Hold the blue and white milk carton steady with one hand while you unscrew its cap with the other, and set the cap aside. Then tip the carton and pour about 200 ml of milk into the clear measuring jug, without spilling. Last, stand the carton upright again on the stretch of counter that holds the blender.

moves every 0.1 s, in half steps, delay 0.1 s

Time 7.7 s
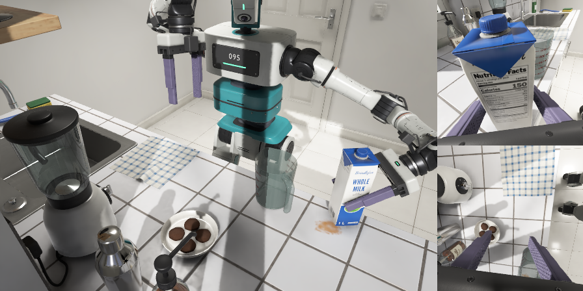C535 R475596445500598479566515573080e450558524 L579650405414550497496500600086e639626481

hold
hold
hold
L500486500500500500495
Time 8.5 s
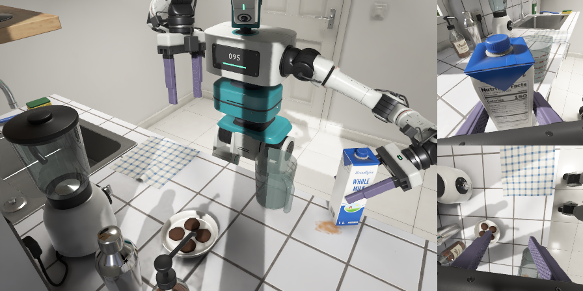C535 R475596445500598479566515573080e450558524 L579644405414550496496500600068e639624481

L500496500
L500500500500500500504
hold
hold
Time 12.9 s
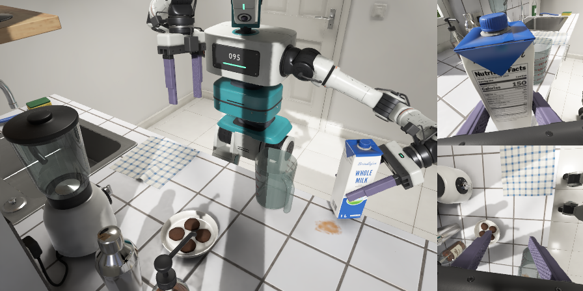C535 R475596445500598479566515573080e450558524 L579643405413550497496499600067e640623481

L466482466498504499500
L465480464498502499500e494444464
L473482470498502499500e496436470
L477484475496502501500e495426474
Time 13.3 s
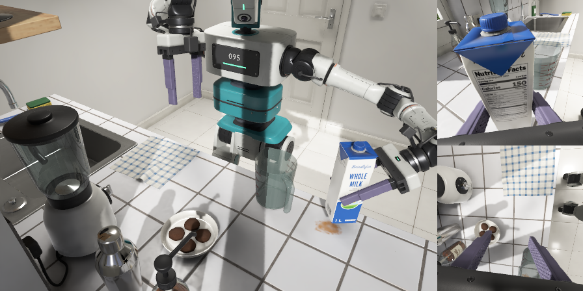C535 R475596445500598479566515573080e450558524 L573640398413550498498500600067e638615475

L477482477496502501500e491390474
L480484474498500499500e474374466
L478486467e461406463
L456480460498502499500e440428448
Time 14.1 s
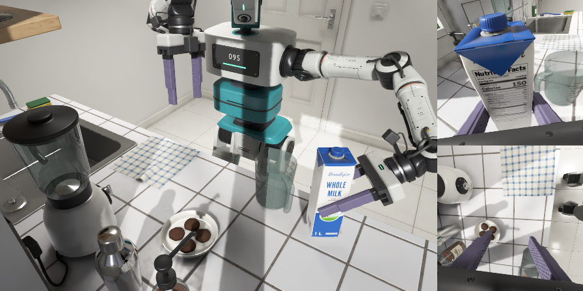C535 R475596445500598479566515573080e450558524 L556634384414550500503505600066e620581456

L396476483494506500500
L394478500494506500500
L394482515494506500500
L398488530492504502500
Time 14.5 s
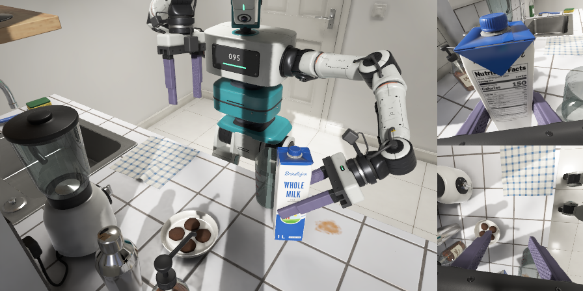C535 R475596445500598479566515573080e450558524 L529631380414552503509509599066e605578449

L404490543494504502500
L411494555494506500500
L414498563494506500500
L418500570496506501500
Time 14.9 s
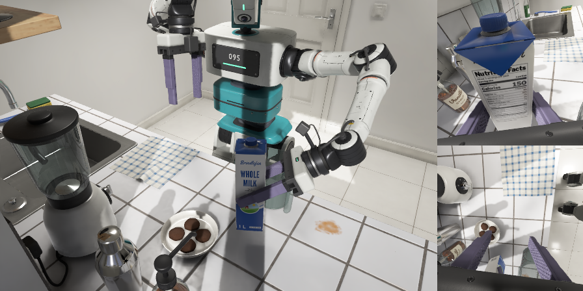C535 R475596445500598479566515573080e450558524 L507632390415552504514514598067e601573449

L423502575496506501500e486478504
L428504578496504501500e486478504
L432508583496504499500e490488501
L436508584496504501500e492494500
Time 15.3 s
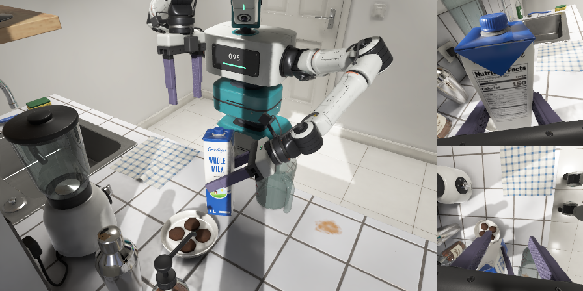C535 R475596445500598479566515573080e450558524 L490635407415552506517516597067e598569449

L439508587496504501500
L441510589496504501500
L442510591496504501500
L451508578498504501500
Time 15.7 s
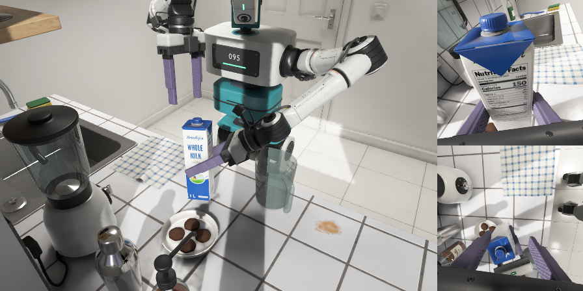C535 R475596445500598479566515573080e450558524 L477639424415553507520519596067e594568449

L464502558498504501500
L480498534
hold
hold
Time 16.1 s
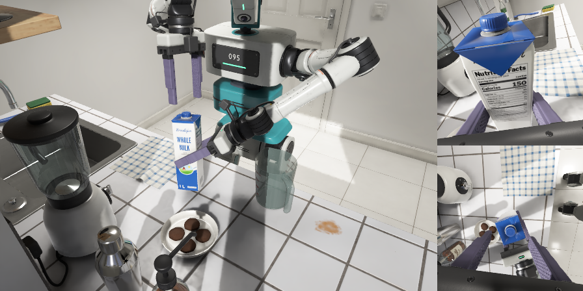C535 R475596445500598479566515573080e450558524 L468641437416553509522520595067e588568448

hold
L502494499
hold
L500492500
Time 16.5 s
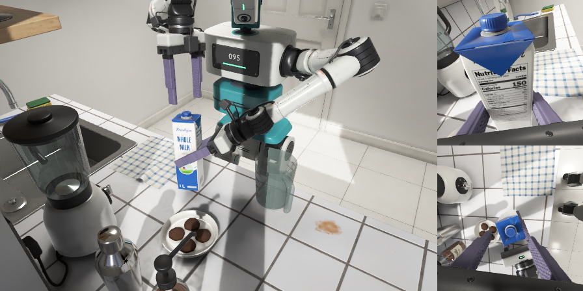C535 R475596445500598479566515573080e450558524 L468641437416553509522520595066e589568448

hold
hold
R500502500500500500460 L502496501
R502516499500502500500
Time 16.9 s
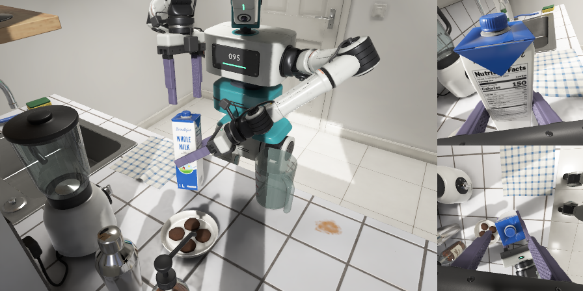C535 R475596445500598479566515573080e450558524 L468641437416553509522520595066e588568448

R502532499500504500500
R499540498
R499540496499502498500
R501530496
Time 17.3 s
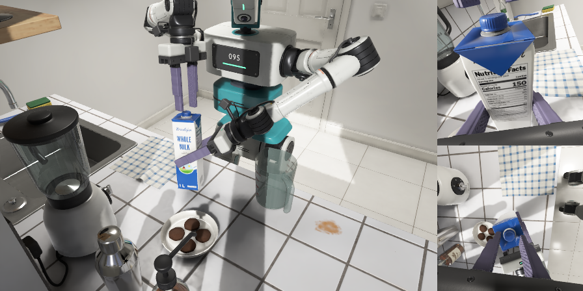C535 R475603444500598479567515572040e448560524 L468641437416553509522520595066e589568448

R501520498
hold
hold
hold
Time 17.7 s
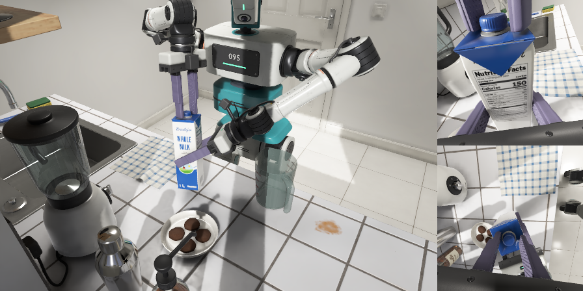C535 R475607443500598479568515572040e446563523 L468641437416553509522520595066e589568448

hold
hold
R501498502
hold
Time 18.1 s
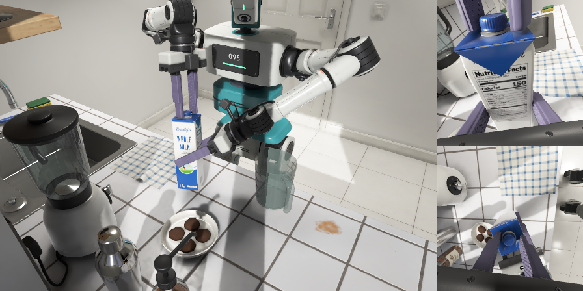C535 R475607443501598479568515572040e446563523 L468641437416553509522520595066e589568448

hold
R501498502500500500460
hold
hold
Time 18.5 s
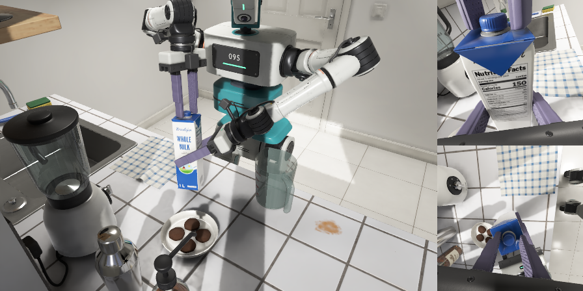C535 R475606444501598479568515572040e445562523 L468641437416553509522520595066e589568448

hold
R502500501
hold
hold
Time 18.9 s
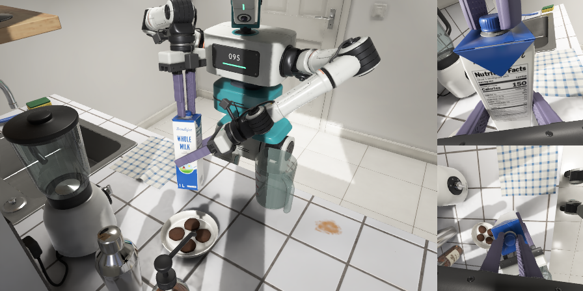C535 R475606443500598479568515572026e446562523 L468641437415553509523521595067e589568448

hold
R503500503502476506500
R503500503501448512500
R503500503501420518500
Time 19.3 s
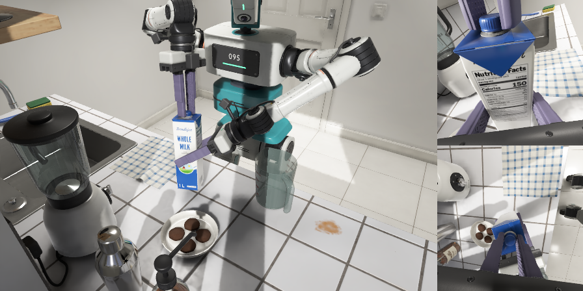C535 R475606443500598479563516576026e446562523 L468641437415553508522521595067e589568448

R503500503502398522500
R501500504502388522500
R503500503502386522500
R501500504500386523500
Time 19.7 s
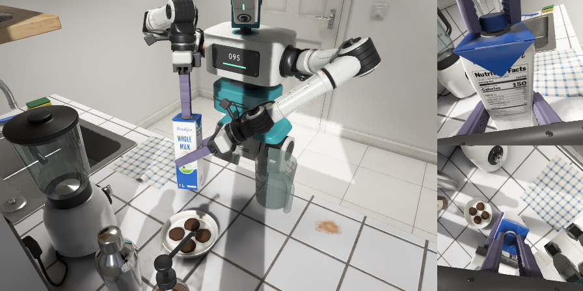C535 R475606443499598479486520597026e446564523 L468641437415553508522521595067e589568448

R503500503500388523500
R503500503502388522500
R503500503502386522500
R503500503502386522500
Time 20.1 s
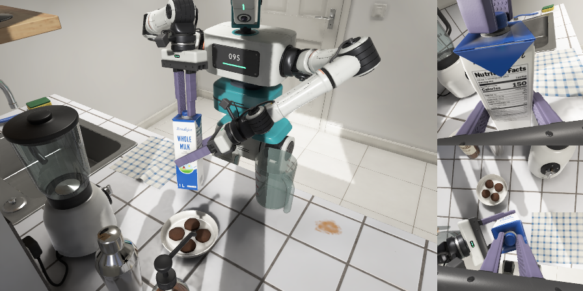C535 R475606443499598479415511552026e445565522 L468641437415553508522521595067e589568448

R501500504502388522500
R503500503502388522500
R503500503502388522500
R503500503502386522500
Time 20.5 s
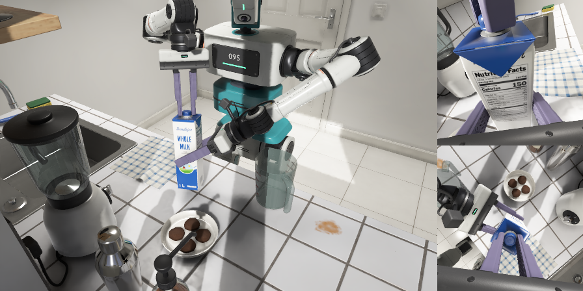C535 R475606443499598479404493471026e445566521 L468641437416553508522521595067e589568448

R501500504502386522500
R501500504502388522500
R501500504502388522500
R503500503502386524500
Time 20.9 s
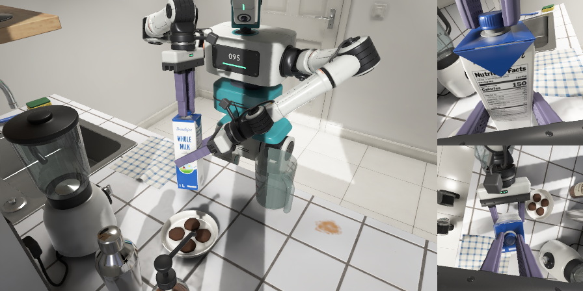C535 R475606443499598479451481415026e445567521 L468641437416553508522521595067e589568448

R501500504502388524500
R501500504502388522500
R501500504502388522500
R501500504502388524500
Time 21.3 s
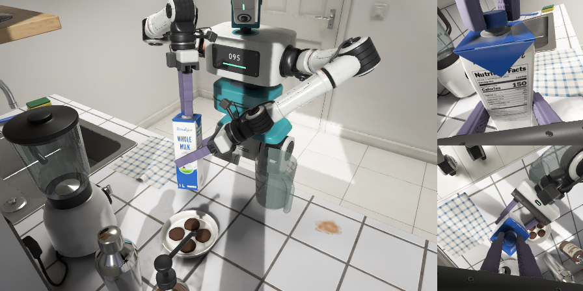C535 R475606443500598478545481413026e445568521 L468641437416553508522521595067e589568448

R501500504502388524500
R501500504502390524500
R501498504502398522500
R501492504502436514500
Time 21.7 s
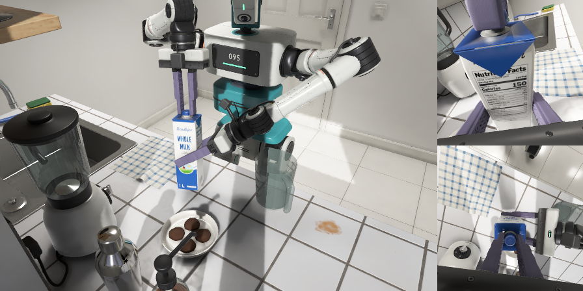C535 R475606444500598479594493467026e445569520 L468641437415553508522521595067e589568448

R502482506
R503468510500496500500
R501458510
R500472506
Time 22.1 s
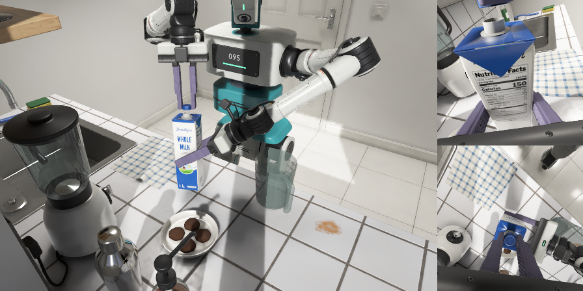C535 R475601445500598479600499495026e446567521 L468641437416553509522520595067e589568448

R501490502
hold
hold
hold
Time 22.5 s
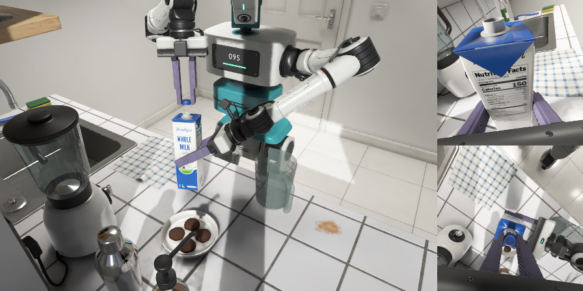C535 R475598445500598479600499495026e447565521 L468641437416553509522520595067e589568448

hold
R501498502502518499500 L515498479502498499500
R499498502501538498500 L531498454504498501500
R500498500503554495500 L547486435507498502500
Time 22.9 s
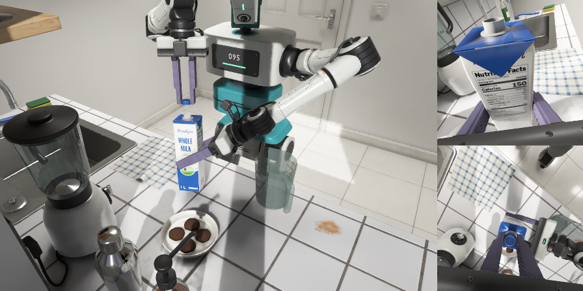C535 R475598446499598480599498485026e448565521 L470641434416553509522519596067e589568448

R498498501502566493500 L557472426506496500500
R499498502502570493500 L560460425506494500500e524484512
R497498505502570493500e524484498 L561456429506496500500
R499506502504570493500 L566458432506496500500
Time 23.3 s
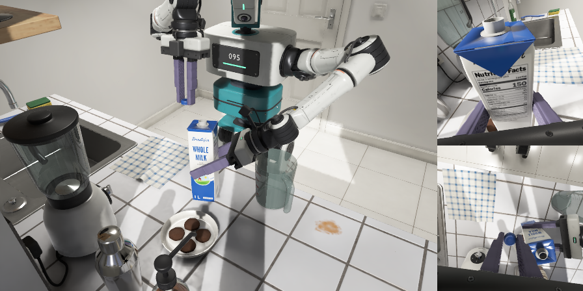C535 R475598445495598483584495445026e452563520 L481637420415552510520514597066e595568449

R501518502504570493500 L573464434506496500500
R501536502502570493500 L578474437507496502500
R499552502502570493500 L581482440509496502500
R499574502504568491500 L584494444508496500500
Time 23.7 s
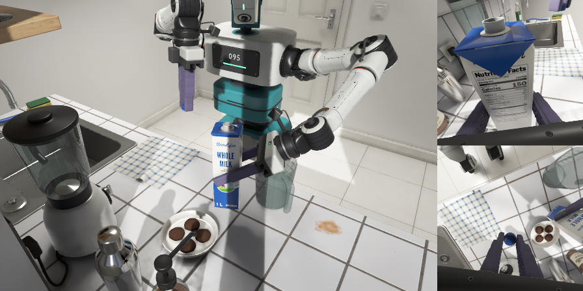C535 R474604446493599490537493407026e456564519 L499630404415551511517508598066e601568451

R499592504504568491500 L585504448506496500500
R499604504502562493500 L586516451506496500500
R501610502503556495500 L583522456506496500500
R502614501502554493500 L569518464504496501500
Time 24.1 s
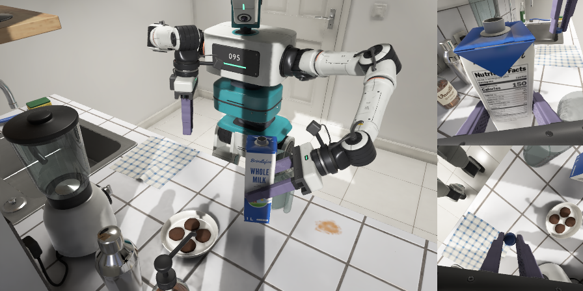C535 R474625446495600496489495401026e449573517 L518632392414551511514502599066e605574450

R501614502502552493500 L547512475502498501500
R499612504503550495500 L522504488
R501608504503548495500 L506498498
R501594502501538496500 L501494502500500500500
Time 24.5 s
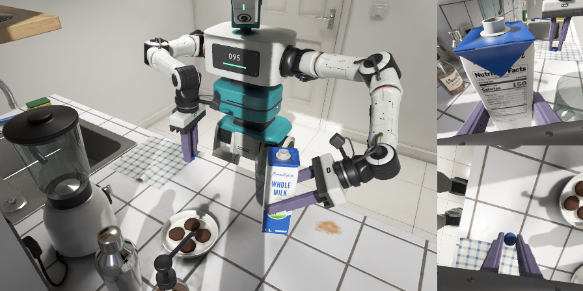C535 R474647446498600499455498410026e444585515 L527635388414550511513501599066e606579449

R500578500499524498500
R500560500
R501546502498502501500
R501534502e498508501
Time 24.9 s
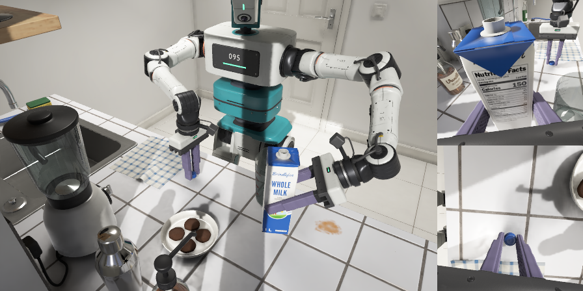C535 R475667446499600500439500421026e443595514 L527635388414550511513500599066e606579449

R501522502e500502500
R500510500e500504500
hold
hold
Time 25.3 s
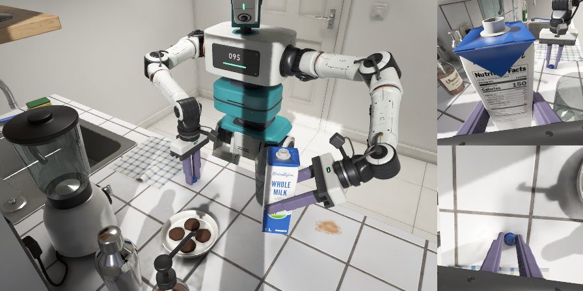C535 R475671447499600500438499421026e443597514 L527635388414550511513500599066e606579449

L500496500
R500500500500502500519
L506490498492496500500
L514486496480490501500
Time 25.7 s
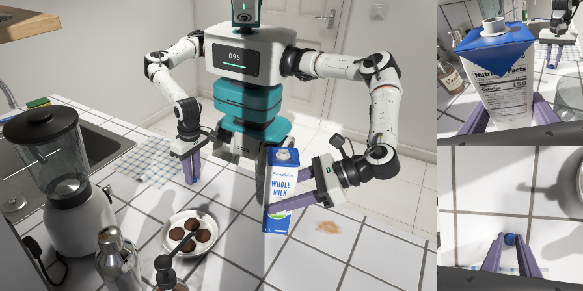C535 R475671446499600500438499422026e443597514 L527635388414550511513500599066e606579449

L522480496471486502500
L524478496467484501500
R501490502 L524474496463484502500
R501480502 L524472498463486502500e566512550
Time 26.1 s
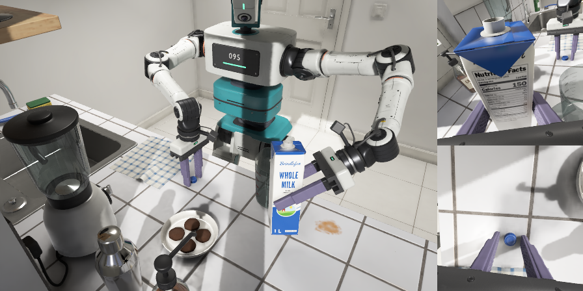C535 R475671446499600500438500422045e443597514 L531632386414550489501524597067e619577457

R501460498496498495500 L523472500467486501500e556518547
R502446493493498491500 L519474501468488498500e550520544
R508448485487498483500 L518472503466488499500e538508541
R520462474479498468500 L518472503464488497500
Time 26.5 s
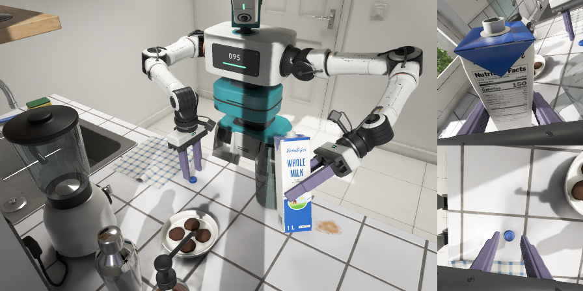C535 R475662445504600496439500421045e441593516 L535629386417544467492548587067e632581467

R522472465471496456500 L519472503464486495500
R524478460466496451500 L519472503463486494500
R526478460464496452500 L519476501462488492500
R527476462466496451500 L517482495461490492500
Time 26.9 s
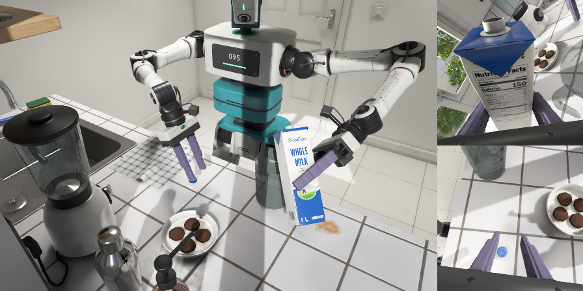C535 R481656437536590475441501419045e429598522 L539625387423536447486571569067e639580476

R525474462466494451500 L516488489461492492500
R524472460463494450500 L513490488460494490500
R520476466469498455500 L510486491464496491500
R514482475476498467500 L505484495471498493500
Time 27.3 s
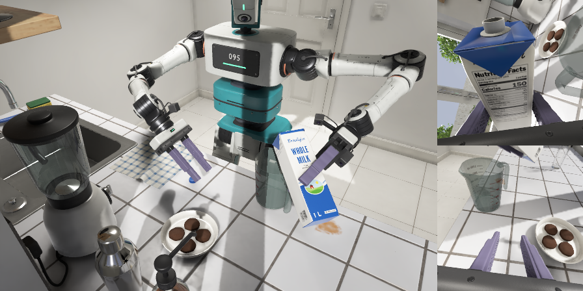C535 R486650428566562457445501417045e423614530 L543624385429523434488589544067e643588480

R506486486484498480500 L503486497480498495500
L500490500491500498500
hold
hold
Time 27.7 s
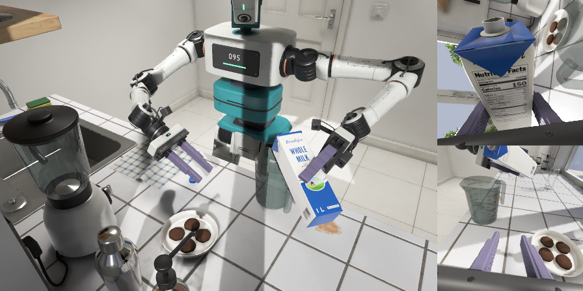C535 R487648426573548452446500416045e424622532 L543623384429518431491594534067e644593481

hold
hold
hold
hold
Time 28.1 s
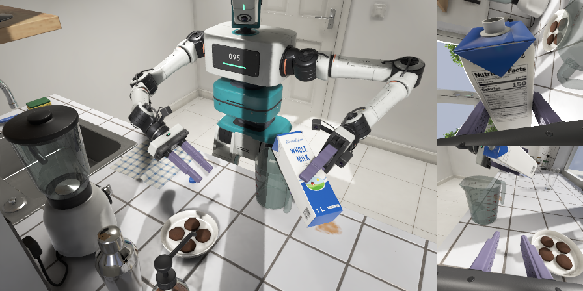C535 R487648426573549453446500416045e424622532 L543623384429518431491594534067e644593481

hold
hold
hold
hold
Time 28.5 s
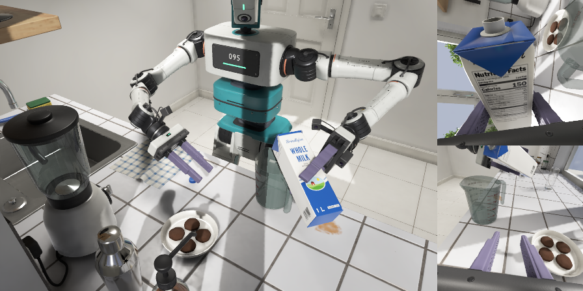C535 R487648426573549453446500416045e424622532 L543623384429518431491594534067e644593481

hold
L502492499489500497500
L503490497480500495500
L503486497478498494500
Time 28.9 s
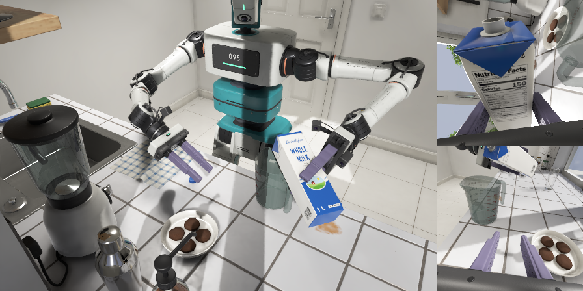C535 R487648426573549453446500416045e424622532 L543622384430515430492596529067e644594481

L503488497478498494500
L499490498482500495500
L499490498484500496500
L502492499489500497500
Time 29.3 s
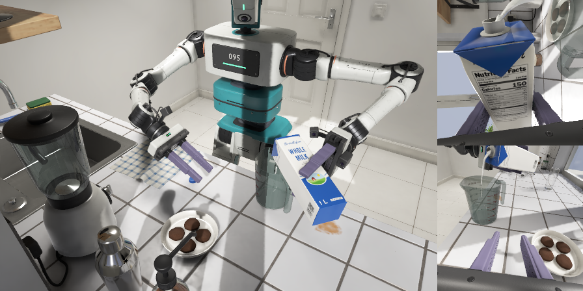C535 R487648426573549453446500416045e424622532 L543621383431507428496599514067e644597481

L501492502491500498500
L501492502491500498500
L499494502491500498500
L500494500493500498500
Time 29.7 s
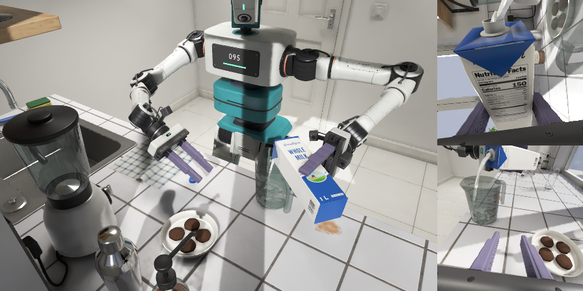C535 R487648426573549453446500416045e424622532 L543620383431503428498600506067e644598481

L501494502495500497500
L501496502
hold
hold
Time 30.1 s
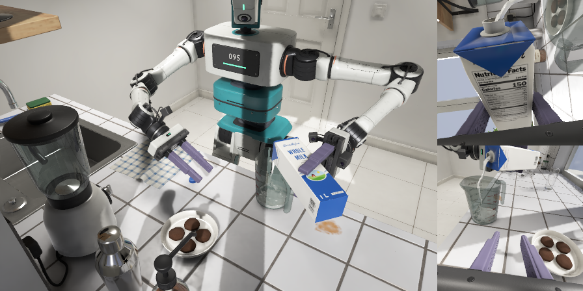C535 R487648426573549453446500416045e424622532 L543620383431502428499600503067e644598480

hold
hold
hold
hold
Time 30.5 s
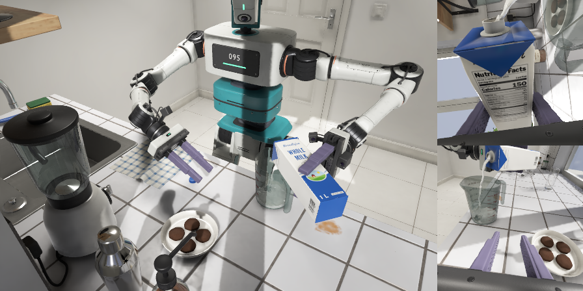C535 R487648426573549453446500416045e424622532 L543620383431502428499600503067e644598480

hold
hold
hold
hold
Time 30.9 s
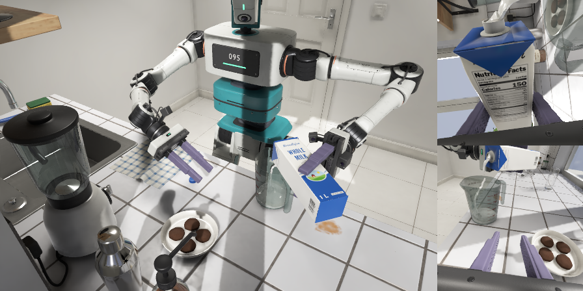C535 R487648426573549453446500416045e424622532 L543620383431502428499600503067e644598480

hold
hold
hold
hold
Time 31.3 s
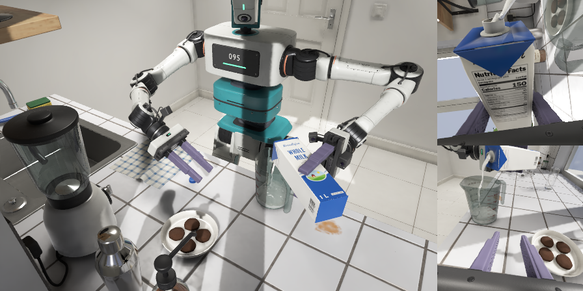C535 R487648426573549453446500416045e424622532 L543620383431502428499600503067e644598480

hold
hold
hold
hold
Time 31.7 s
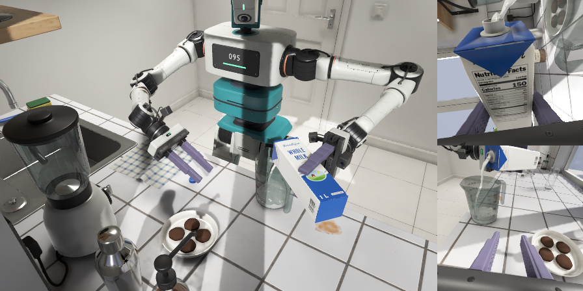C535 R487648426573549453446500416045e424622532 L543620383431502428499600503067e644598480

hold
hold
R500500500
hold
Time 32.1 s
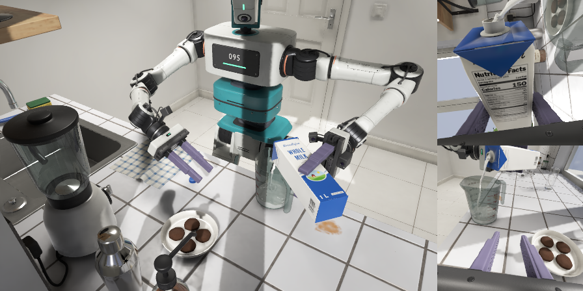C535 R487648426573549453446500416045e424622532 L543620383431502428499600503067e644598480

hold
L501496502498500501500
L499494502494502500500
L499494502493502498500
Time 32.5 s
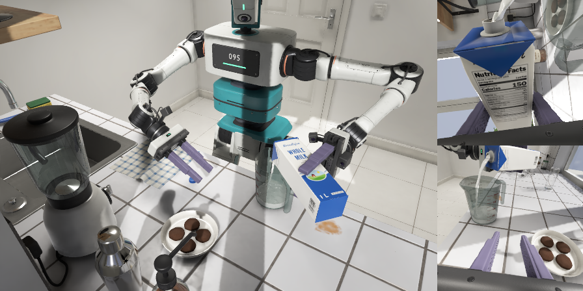C535 R487648426573549453446500416045e424622531 L543619383431501428499600502067e644598480

L500496500496500499500
hold
L501498502498500501500
L501496502
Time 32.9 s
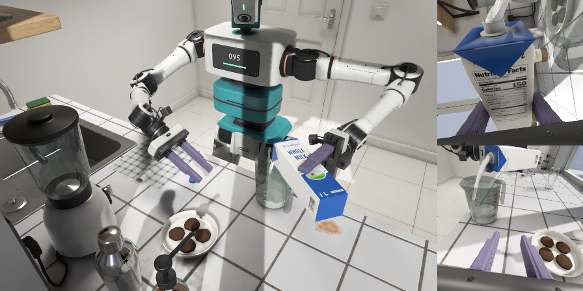C535 R487648426573549453446500416045e424622531 L543619383431499428500600499067e644598480

hold
hold
hold
hold
